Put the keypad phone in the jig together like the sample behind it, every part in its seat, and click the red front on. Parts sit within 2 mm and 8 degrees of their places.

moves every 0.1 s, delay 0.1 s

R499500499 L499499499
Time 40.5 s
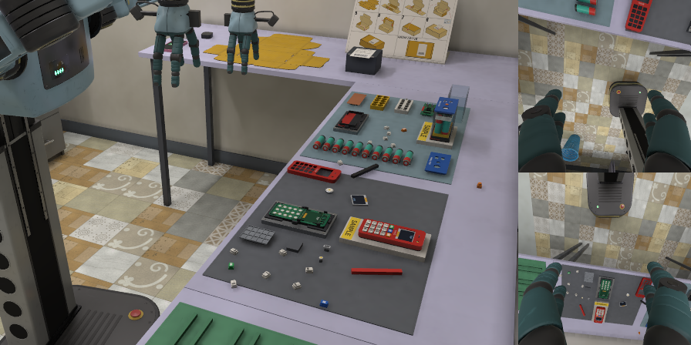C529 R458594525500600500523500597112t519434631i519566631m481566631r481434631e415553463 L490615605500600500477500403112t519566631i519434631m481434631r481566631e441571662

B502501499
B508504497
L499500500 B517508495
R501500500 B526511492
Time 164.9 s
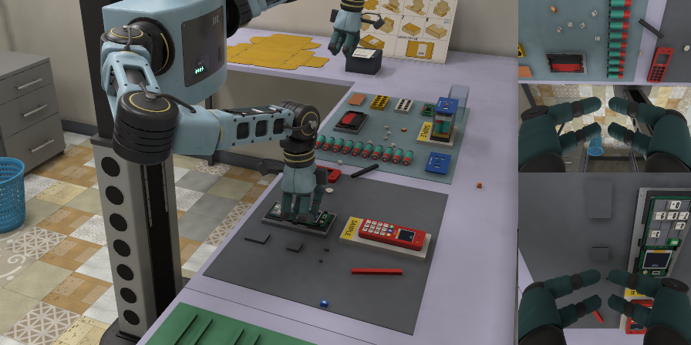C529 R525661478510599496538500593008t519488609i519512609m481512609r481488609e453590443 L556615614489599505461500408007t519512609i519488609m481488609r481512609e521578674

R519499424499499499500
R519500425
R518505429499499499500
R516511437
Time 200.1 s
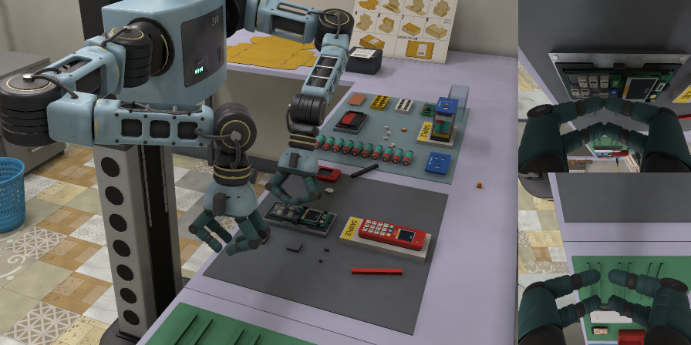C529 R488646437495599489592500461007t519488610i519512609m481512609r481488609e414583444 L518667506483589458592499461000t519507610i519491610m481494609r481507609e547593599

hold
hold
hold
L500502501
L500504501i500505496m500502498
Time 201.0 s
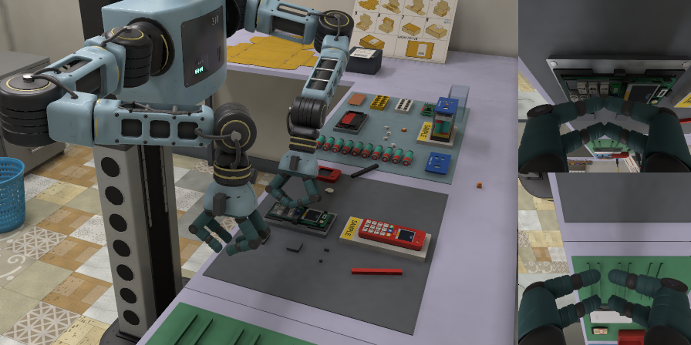C529 R488646437495599489592500461007t519488610i519512609m481512609r481488609e414583444 L518670507482589458592499461000t519507610i519492610m481494609r481507609e547595600

hold
hold
hold
hold
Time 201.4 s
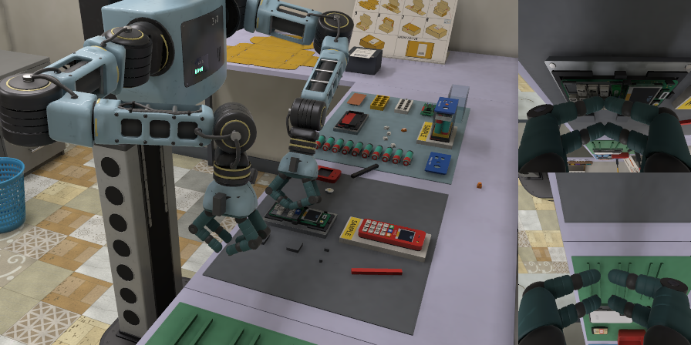C529 R488646437495599489592500461007t519488610i519512609m481512609r481488609e414583444 L518670507483589458592499461000t519507610i519492610m481494609r481507609e547595599

hold
hold
L500500501
Lt500498499i500504497m500502499
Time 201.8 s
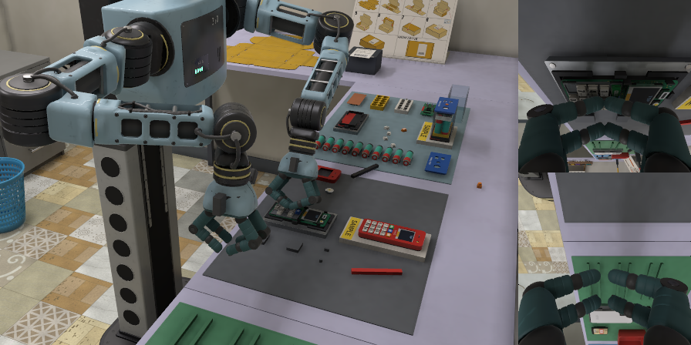C529 R488646437495599489592500461007t519488610i519512609m481512609r481488609e414583444 L518670507483589458592499461000t519507610i519492610m481494609r481507609e547595599

Lt500499499i500502498m500501499r500499499
L500499501t500501500i500499500m500499500r500501500
Lt500503500i500497500m500497500r500503500
L499497501t500505500i500495500m500495500r500505500
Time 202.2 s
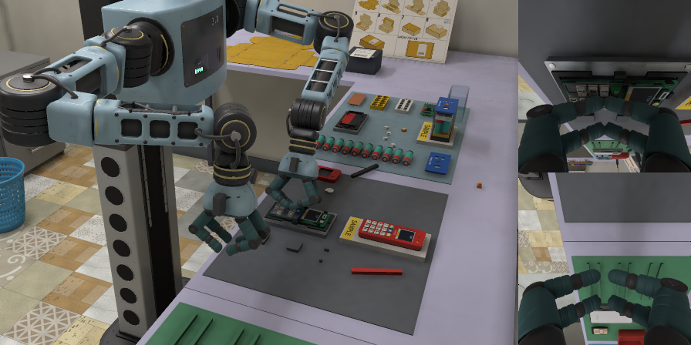C529 R488646437495599489592500461007t519488610i519512609m481512609r481488609e414583444 L518670507483589458592499461000t519508609i519491610m481493609r481508609e547595599

L499491501t500505500i500496500
L499482502i500498500
L505469507500495500500
L512459515501489499500m500499500
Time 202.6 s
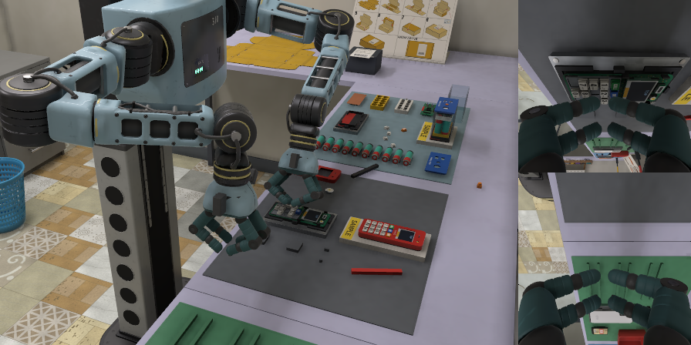C529 R488646437495599489592500461007t519488610i519512609m481512609r481488609e414583444 L519663508484589457593499463009t519512610i519487610m481489609r481512609e548592601

L526463529503480499500
L539475544505472499500e508476543
L550489555506467500500e506480550
L555496561506465500500
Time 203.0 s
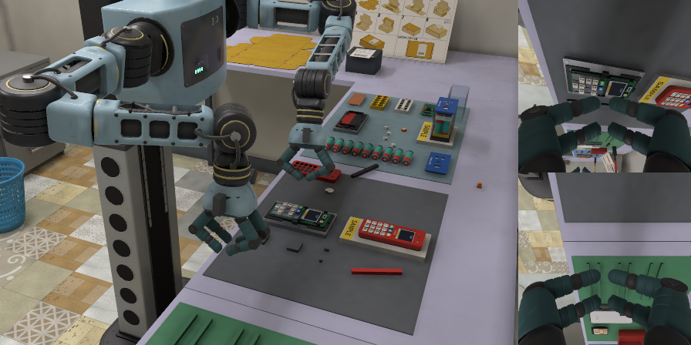C529 R488646437495599489592500461007t519488610i519512609m481512609r481488609e414583444 L532655522498591459600499494009t519512610i519487610m481488609r481512609e551584614

L556500563506464501500
L556501564506464501500
L556501565507464502500
L556501565507464502500e489496544
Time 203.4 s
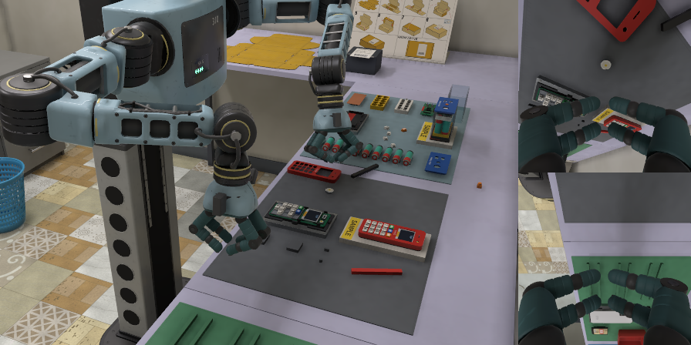C529 R488646437495599489592500461007t519488610i519512609m481512609r481488609e414583444 L549655540510593466596500529009t519512610i519487610m481488609r481512609e549582632

L556501566506463503500e487495541
L556501566506463503500e486497538
L556502567505463504500e485498535
L555501567505464504500e486498529
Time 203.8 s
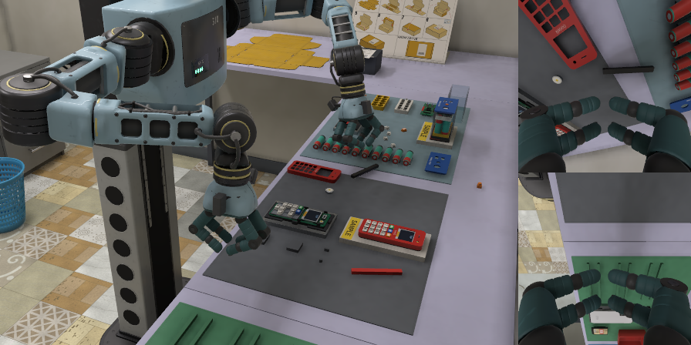C529 R488646437495599489592500461007t519488610i519512609m481512609r481488609e414584444 L568656562519596478575501566009t519512610i519487610m481488609r481512609e544581646

L555501568505464504500
L554501568505464505500
L554501569504463505500
L553502569503463505500
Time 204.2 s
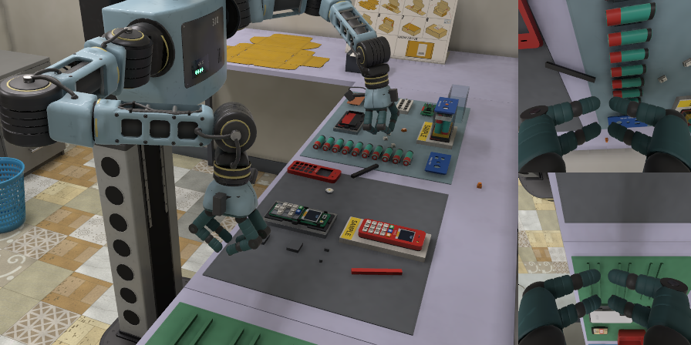C529 R488645438495599489592500461007t519488610i519512609m481512609r481488609e414584444 L587656584519598490542501591009t519512610i519487610m481488609r481512609e540581654

L549510565502463505500
L542521557501464505500
L529530542501467505500e507509489
L516532525501473504500e509508486
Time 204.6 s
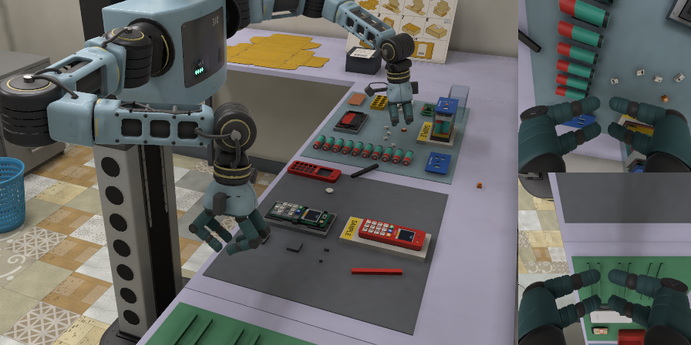C529 R488645438495599489592500461007t519488610i519512609m481512609r481488609e414584444 L601662604515599499502501600009t519512610i519487610m481488609r481512609e540584655

L506525512501482502500
L501515505500490501500
L500505502500496500500
L499501501
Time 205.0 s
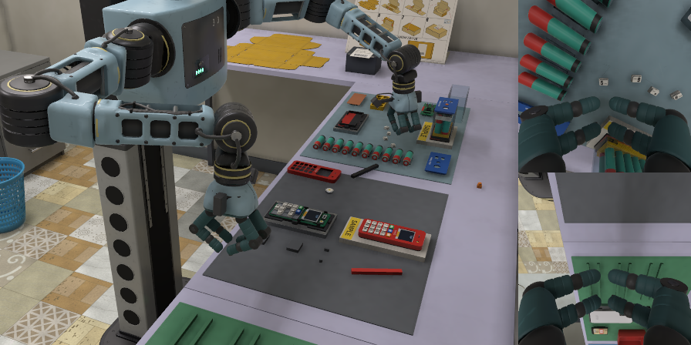C529 R488645438495599489592500461007t519488610i519512609m481512609r481488609e414584444 L603668607512599501485500599009t519512610i519487610m481488609r481512609e541585652

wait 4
L499499500
hold
hold
L496511499
L494523499
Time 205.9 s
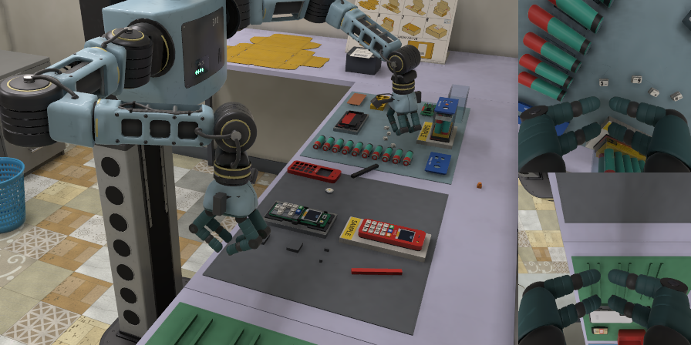C529 R488645438495599489592500461007t519488610i519512609m481512609r481488609e414584444 L603668607512599501485500599009t519512610i519487610m481488609r481512609e542585652

L494527499
L496521500
L498511500
hold
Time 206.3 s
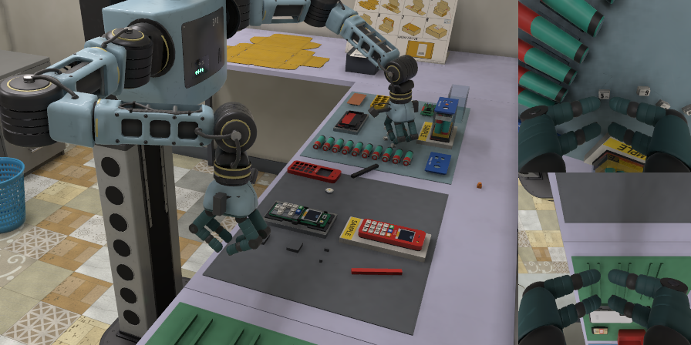C529 R488646438495599489592500461007t519488610i519512609m481512609r481488609e414584444 L601677606512599502485500599009t519512610i519487610m481488609r481512609e542588650

hold
hold
Lt500495500i500506500m500505500r500495500
hold
Lt500495500m500505500r500495500
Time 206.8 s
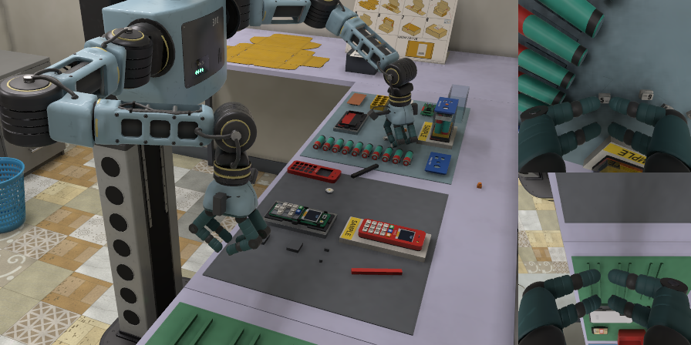C529 R488645438495599489592500461007t519488610i519512609m481512609r481488609e414584444 L602677606512599501485500599003t519509610i519491610m481491609r481509609e542588650

Lt500499500i500501500m500505500r500495500
Lt500498497i500503497m500501498r500498498
Lm500501498
Lt500496498i500505497m500502498r500498498
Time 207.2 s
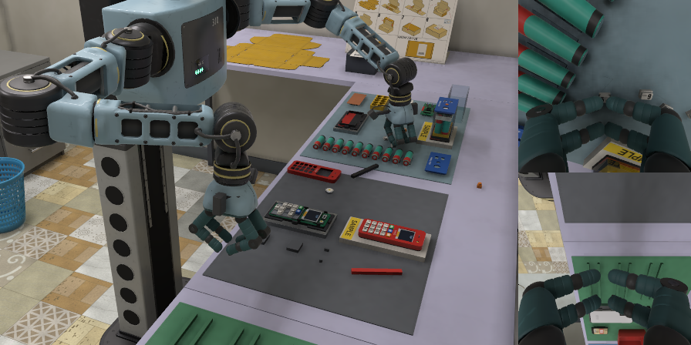C529 R488646438495599489592500461007t519488610i519512609m481512609r481488609e414584444 L601677606512599501485500599003t519509609i519491610m481493609r481507609e542588650

hold
hold
hold
hold
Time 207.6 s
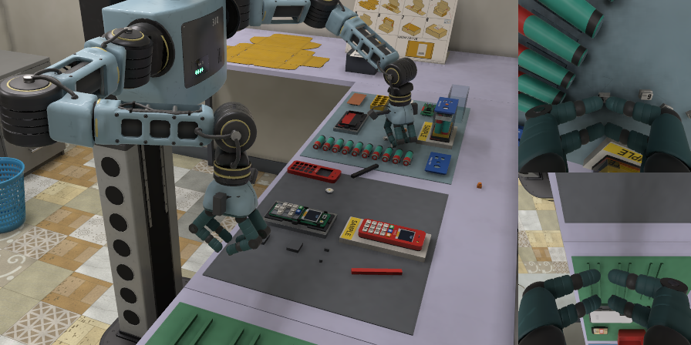C529 R488646438495599489592500461007t519488610i519512609m481512609r481488609e414584444 L601677606512599501485500599002t519509610i519490610m481493609r481506609e542588650

L499498500
L499496500
L499488501
L499477500500502500500
L497463496500510500500
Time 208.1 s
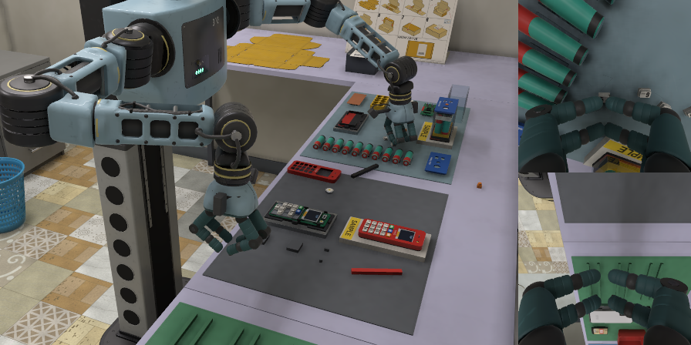C529 R488646438495599489592500461007t519488610i519512609m481512609r481488609e414584444 L601673606512599501486500599002t519508610i519490611m481493609r481506609e542587651

L493453490500521500500
L481455474500535500500
L468464457500547500500
L456479444501554500500e504490493
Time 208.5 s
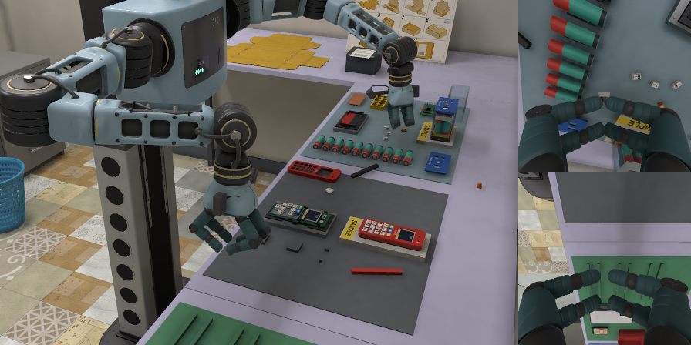C529 R488645438495599489592500461007t519488610i519512609m481512609r481488609e414584444 L597659599512599497519500598002t519508610i519490611m481493609r481506609e540583655

L449490437500557500500e508492486
L445497436500557500500
L442500436500557501500
R499499501 L441500437500557501500
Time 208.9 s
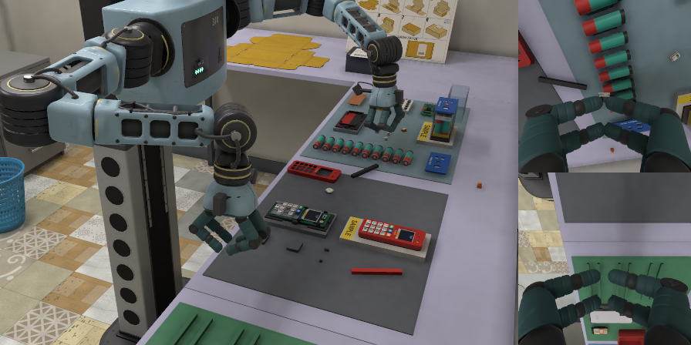C529 R488646438495599489592500461007t519488610i519512609m481512609r481488609e414584444 L577657575508599491581499559002t519508610i519490611m481493609r481506609e543581649

L441500438500557501500
L441500440499557501500
L440500441499557501500e514499455
L440500443499557501500
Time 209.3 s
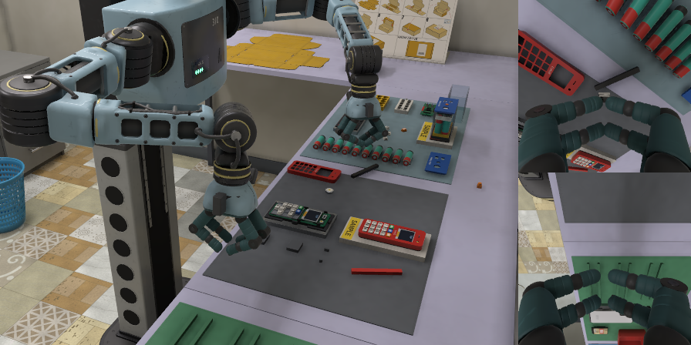C529 R488646438495599489592500461007t519488610i519512609m481512609r481488609e414584444 L560657557501599488600500505002t519508610i519490611m481493609r481506609e548581636

L440500444499557500500
L441500446499557500500
L441500447499557500500
L442500449500557501500
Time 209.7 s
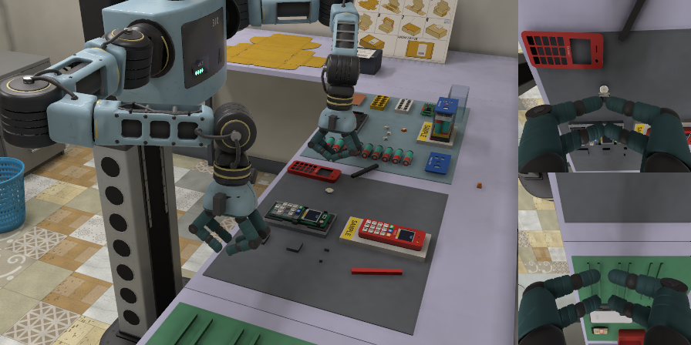C529 R488646437495599489592500461007t519488610i519512609m481512609r481488609e414584444 L538657536493599491576500436002t519508610i519490611m481493609r481506609e551582617

L443500450500557501500
L445500451500557501500
L447503453499557500500
L455514461499556500500
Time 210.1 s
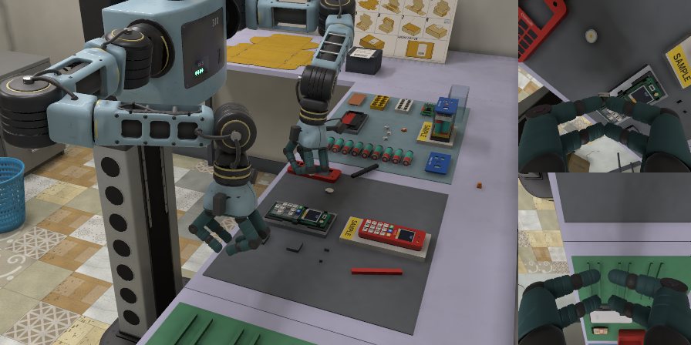C529 R488646437495599489592500461007t519488610i519512609m481512609r481488609e414584444 L521657521488599498528501404002t519508610i519490611m481493609r481506609e547585595

L464526470499555500500
L479533484499548500500
L490532495499538500500
L498522502499524500500
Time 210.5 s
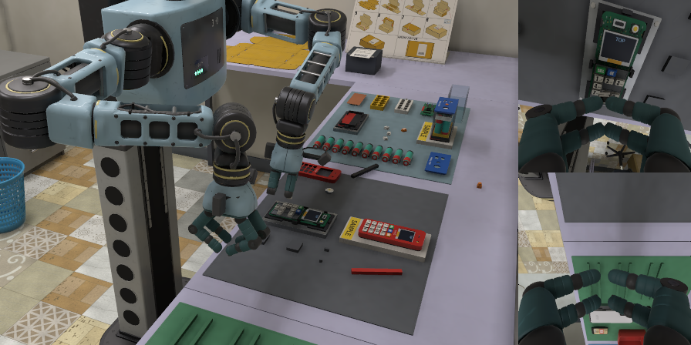C529 R487646437495599489592500461007t519488610i519512609m481512609r481488609e414584444 L512666514489599505470501404002t519508610i519490611m481493609r481506609e540591582

L500511503
hold
hold
hold
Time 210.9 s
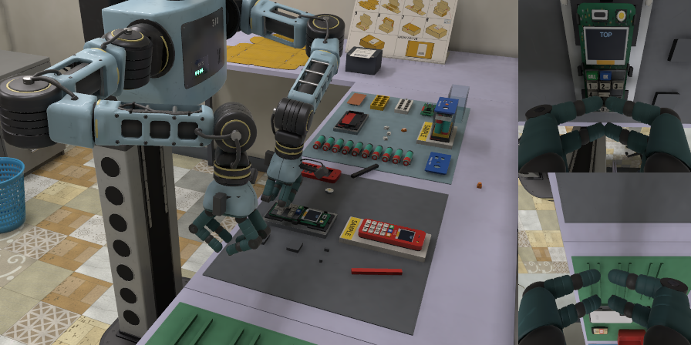C529 R488646437495599489592500461007t519488610i519512609m481512609r481488609e414584444 L512669514489599505461501408002t519508610i519490611m481493609r481506609e540592581

L499502501
L499505500
L499506500
L499506501
L499505501
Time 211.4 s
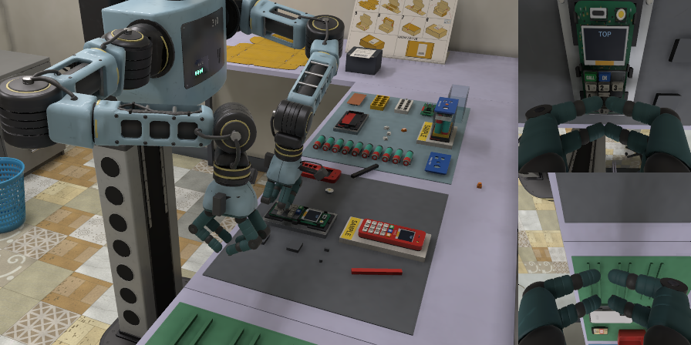C529 R488646437495599489592500461007t519488610i519512609m481512609r481488609e414584444 L512671514489599505461501408002t519508610i519490611m481493609r481506609e539593581

L499504501
hold
hold
hold
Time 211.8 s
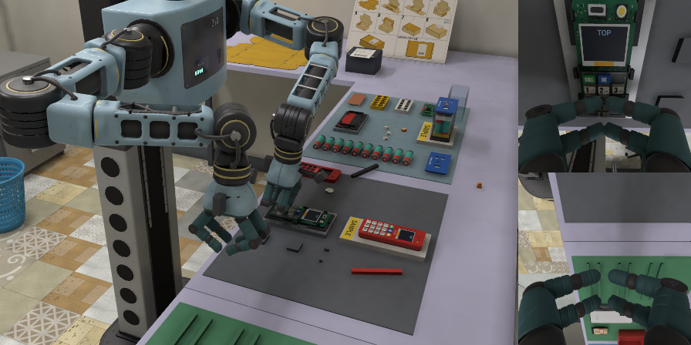C529 R488646437495599489592500461007t519488610i519512609m481512609r481488609e414584444 L512672514489599505461501408002t519508610i519490611m481493609r481506609e539594581

hold
L500499502t500498499i500506496
L500498502
hold
hold
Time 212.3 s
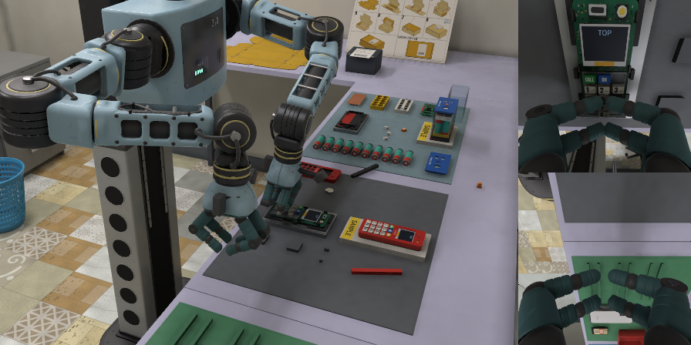C529 R488646437495599489592500461007t519488610i519512609m481512609r481488609e414584444 L512672514489599505461501408002t519509611i519491610m481493609r481506609e539594581

L499500501
L499502501
hold
hold
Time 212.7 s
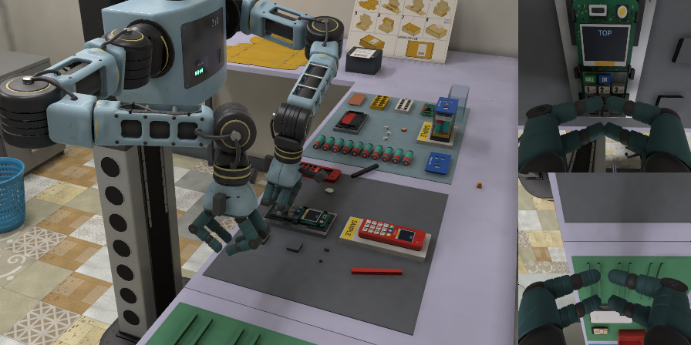C529 R487646437495599489592500461007t519488610i519512609m481512609r481488609e414584444 L512672514489599505461501408002t519509611i519491610m481493609r481506609e539594581

hold
hold
hold
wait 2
L500500502i500504497m500501499r500499499
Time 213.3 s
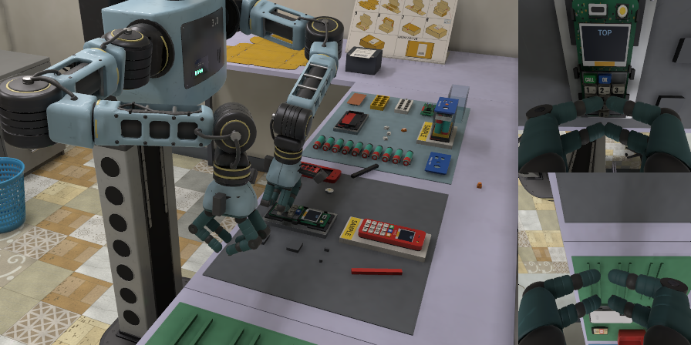C529 R488646437495599489592500461007t519488610i519512609m481512609r481488609e414584444 L512672514489599505461501408002t519509611i519491610m481493609r481506609e539594581

L500499502t500499499i500501499
Lt500501500i500499500m500499500r500501500
L500496501t500504500i500496500m500497500r500503500
L499488501t500505500i500495500m500496500r500504500
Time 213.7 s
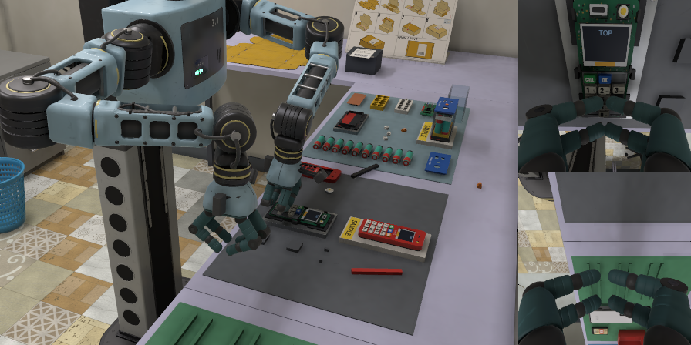C529 R488646437495599489592500461007t519488610i519512609m481512609r481488609e414584444 L512672514489599505461501408004t519510611i519490610m481492609r481508609e539594581

L500478502t500503500i500497500m500496500r500504500
L505466509500499500500t500500499i500500499r500503500
L512460518500497500500i500501499e513476519
L523466534500495500500t500499499e520477537
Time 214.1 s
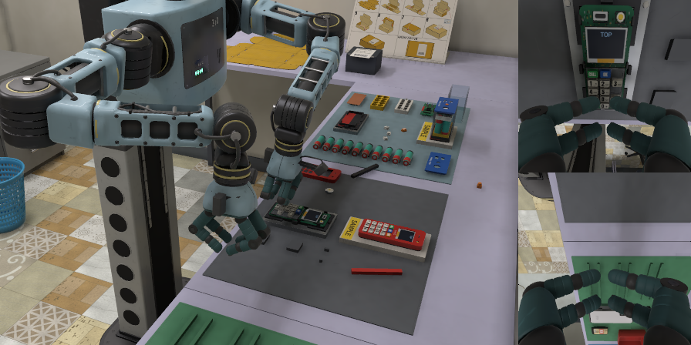C529 R487646437495599489592500461007t519488610i519512609m481512609r481488609e414584444 L513664515489599505462500408010t519513610i519487610m481489609r481511609e542588584

L533478548500493500500e522482549
L541490558500492500500e522488561
L544496562501492500500
L544499563501492501500
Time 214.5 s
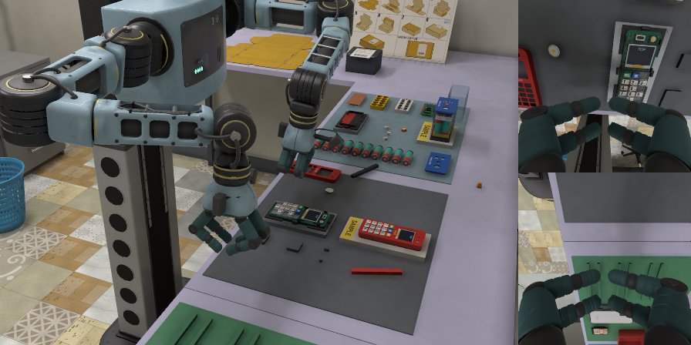C529 R488646438495599489592500461007t519488610i519512609m481512609r481488609e414583444 L526657533489599503470500405009t519512610i519488609m481488609r481512609e549583603

L544500563501492500500
L544500563501492500500
L544501563501492500500
L545501563501492500500
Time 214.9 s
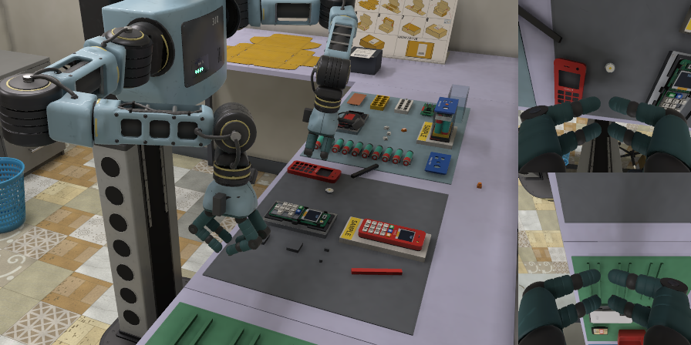C529 R488646437495599489592500461007t519488610i519512609m481512609r481488609e414583444 L539656551489599502478500402009t519512610i519488609m481488609r481512609e550582626

L545501563501492500500
L545500563501492500500e483497554
L544500563501492500500e481496549
L544500563501491500500
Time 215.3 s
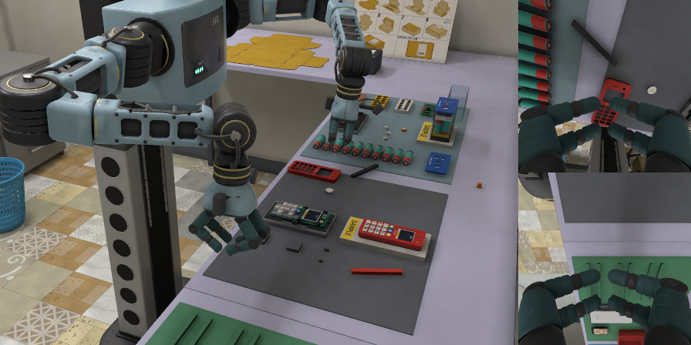C529 R488646438495599489592500461007t519488610i519512609m481512609r481488609e414583444 L556657574488599501488500401009t519512610i519488609m481488609r481512609e545581645

L544500563501491500500
L545500563501492500500
L545501564500492499500
L545501564500492499500
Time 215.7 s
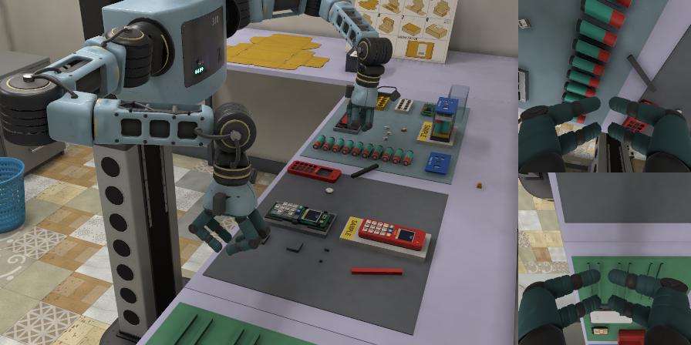C529 R488646438495599489592500461007t519488610i519512609m481512609r481488609e414583444 L569656592487599500497500400009t519512610i519488609m481488609r481512609e538582657

L544503562501492499500
L539512555501492500500
L532523546501492500500
L520531530501493499500e504505496
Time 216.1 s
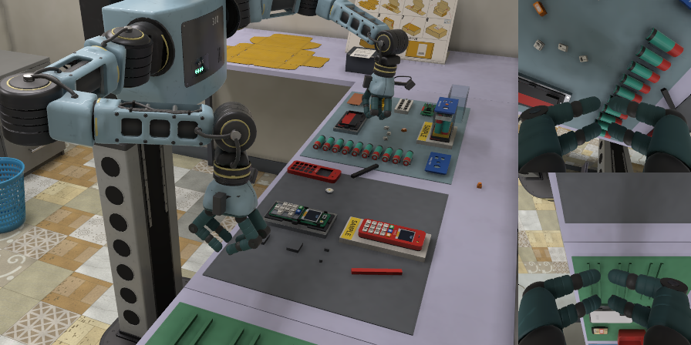C529 R488645438495599489592500461007t519488610i519512609m481512609r481488609e414583444 L585660613487599498508499400009t519512610i519488609m481488609r481512609e535584661

L511531516501494499500e504505494
L503521506
L500511502
hold
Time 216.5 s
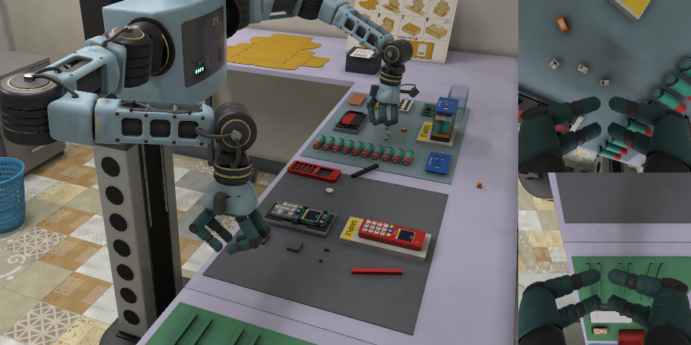C529 R488645438495599489592500461007t519488610i519512609m481512609r481488609e414583444 L587668617487599498513500401009t519512610i519488609m481488609r481512609e536585660

hold
L499500500
hold
L500506500
L502518500
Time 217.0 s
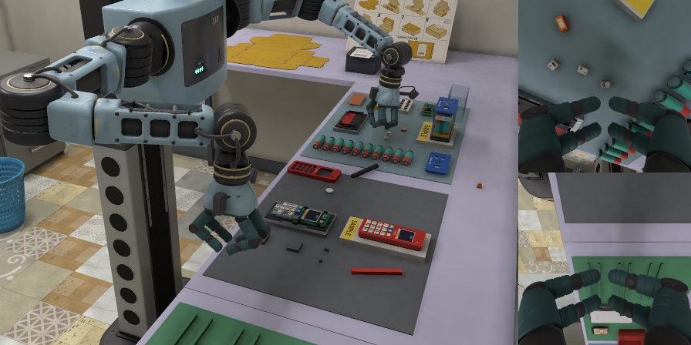C529 R488645438495599489592500461007t519488610i519512609m481512609r481488609e414583444 L587668617488599498513500401009t519512610i519488609m481488609r481512609e536585659

L503526501500501500500
L502525501
L501517501
L499508500
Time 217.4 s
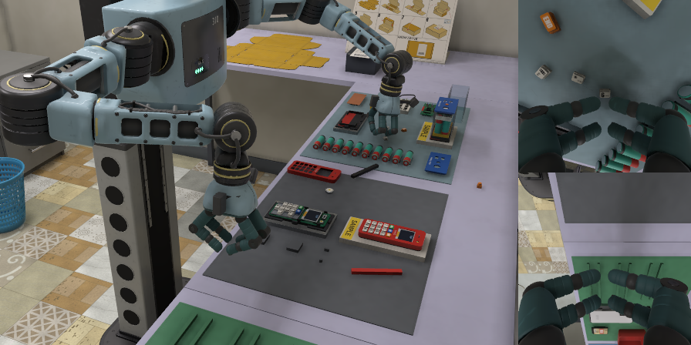C529 R488646438495599489592500461007t519488610i519512609m481512609r481488609e414583444 L588677617487599499512500401009t519512610i519488609m481488609r481512609e538588657

hold
hold
hold
Lt500494499i500505499m500505500r500495500
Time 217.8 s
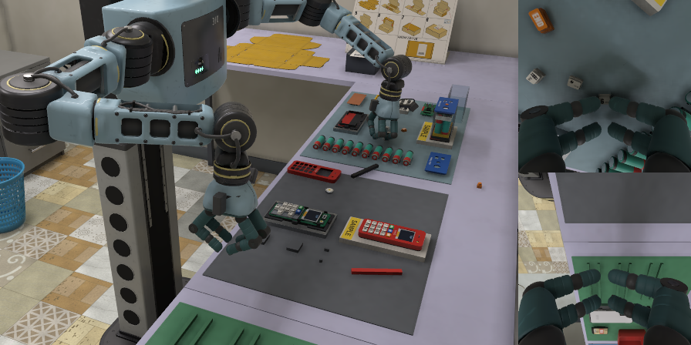C529 R488645438495599489592500461007t519488610i519512609m481512609r481488609e414583444 L588677617488599499512500401009t519512610i519488609m481488609r481512609e538589656

Li500505499
Li500505500r500495500
Lt500501500i500500499m500505500r500495500
Lt500499499i500502498m500501499r500499499
